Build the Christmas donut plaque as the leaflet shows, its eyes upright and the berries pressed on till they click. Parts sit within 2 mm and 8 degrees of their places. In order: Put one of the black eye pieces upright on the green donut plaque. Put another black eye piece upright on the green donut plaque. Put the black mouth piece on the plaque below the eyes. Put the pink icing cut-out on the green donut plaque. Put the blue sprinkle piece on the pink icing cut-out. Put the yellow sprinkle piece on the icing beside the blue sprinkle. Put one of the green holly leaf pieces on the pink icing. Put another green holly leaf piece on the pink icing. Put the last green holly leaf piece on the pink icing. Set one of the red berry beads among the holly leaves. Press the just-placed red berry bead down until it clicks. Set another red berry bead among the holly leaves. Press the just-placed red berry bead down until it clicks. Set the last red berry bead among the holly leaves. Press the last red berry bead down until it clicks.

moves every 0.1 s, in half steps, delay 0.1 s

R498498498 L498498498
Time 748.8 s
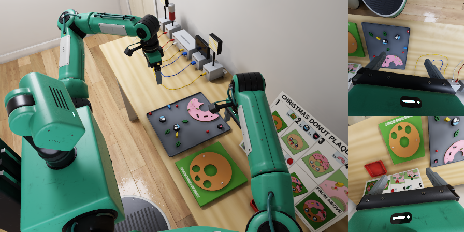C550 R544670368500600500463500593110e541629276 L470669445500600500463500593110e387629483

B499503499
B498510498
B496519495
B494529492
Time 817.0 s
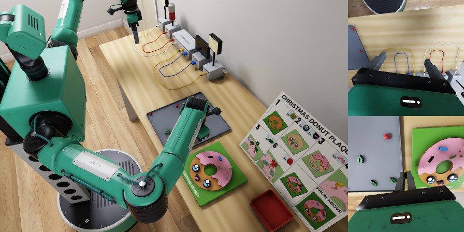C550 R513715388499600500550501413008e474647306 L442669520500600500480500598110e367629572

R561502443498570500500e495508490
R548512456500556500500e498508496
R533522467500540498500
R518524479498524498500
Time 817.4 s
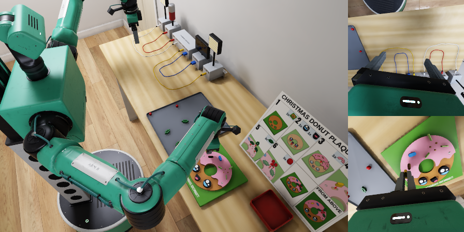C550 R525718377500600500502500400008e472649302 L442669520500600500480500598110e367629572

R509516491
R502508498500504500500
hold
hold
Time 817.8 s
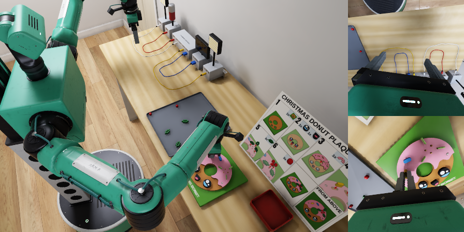C550 R527721376500600500497500400008e473650302 L442669520500600500480500598110e367629572

hold
hold
hold
R496498500
hold
R498498500
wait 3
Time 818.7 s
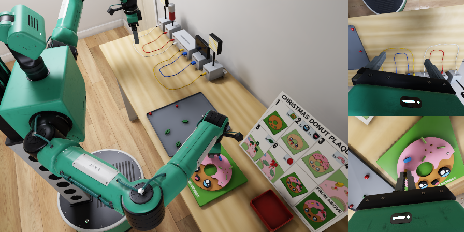C550 R527721376500600500497500400008e473650302 L442669520500600500480500598110e367629572

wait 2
R498500498491500489500
R498502496482498480500
R496504496484498480500
R498504498489500487500
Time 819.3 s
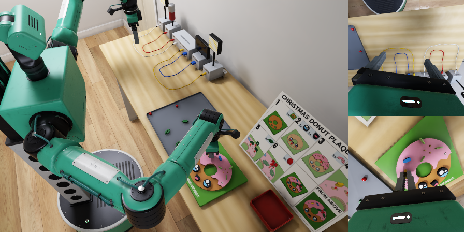C550 R526721375510599491498492400008e473649303 L442669520500600500480500598110e367629572

R496502502
R494500503
R494502503505500507500
R496500502511500513500
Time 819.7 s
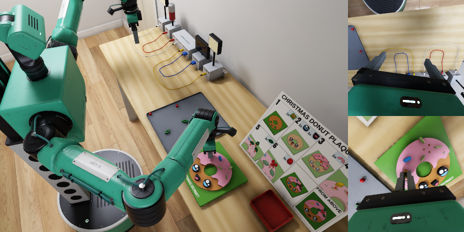C550 R526722376511599490497490401008e473649304 L442669520500600500480500598110e367629572

R498500498517500516500
R500500498517500516500
R500500498511500511500
hold
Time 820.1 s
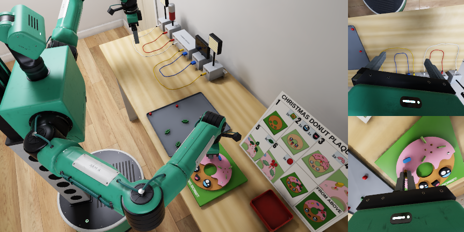C550 R526722376501600499498500400008e473651302 L442669520500600500480500598110e367629572

hold
R498498498
hold
hold
hold
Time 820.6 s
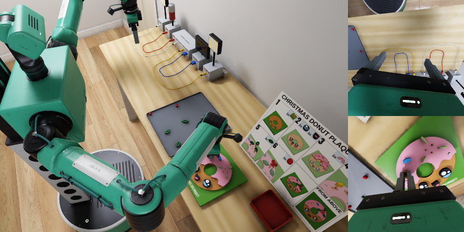C550 R526722376500600500498500400008e473651302 L442669520500600500480500598110e367629572

R498502500
R498506500
R498508500
hold
hold
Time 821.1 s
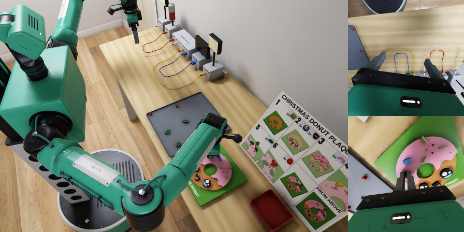C550 R526723376500600500498500400008e473652302 L442669520500600500480500598110e367629572

R498500498500500500510
R498500498500500500508
hold
hold
